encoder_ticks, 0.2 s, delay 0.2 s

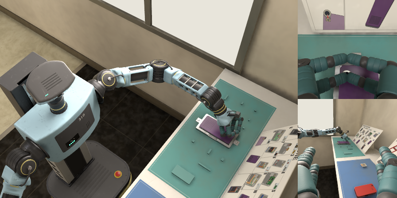R joints 23 57 31 98 -43 93 -132, 390 -337 289, 27 96 -7, 96 -26 10, 112, tips 19 -66 131, 19 66 131, -19 66 131, -19 -66 131. L joints 53 63 -39 84 -117 60 -78, 649 433 34, 71 -1 -70, -2 -100 0, 0, tips 19 6 109, 19 -7 109, -19 -6 108, -19 6 108. Torso joints 521. Base. Camera 763 -325 1290, -36 45 -82, 80 59 -3
2314,2696,2405,3167,1554,3107,542,112,19,-66,131,19,66,131,-19,66,131,-19,-66,131,2648,2760,1609,3006,716,2735,1159,0,19,6,109,19,-7,109,-19,-6,108,-19,6,108,521,0,0,2048

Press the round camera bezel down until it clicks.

2319,2698,2398,3166,1554,3104,542,112,19,-66,131,19,66,131,-19,66,131,-19,-66,131,2642,2759,1604,3004,713,2731,1160,0,19,4,108,19,-4,107,-19,-4,107,-19,5,107,520,0,0,2048
